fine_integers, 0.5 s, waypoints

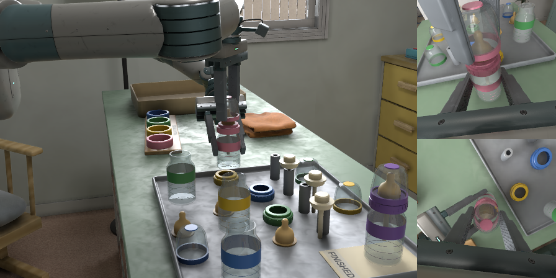R 608 -159 140, 0 0 -100, -71 -71 0, 54. L 608 -164 50, -13 -86 -50, -99 15 0, 56. Base. Camera 259 -1221 442, 26 91 -31, 96 -28 -2
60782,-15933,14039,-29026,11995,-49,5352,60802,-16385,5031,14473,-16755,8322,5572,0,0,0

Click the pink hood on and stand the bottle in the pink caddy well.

60855,-16122,12530,-29028,11998,-42,4130,60812,-16384,5009,14472,-16769,8328,5028,-3,-1,4
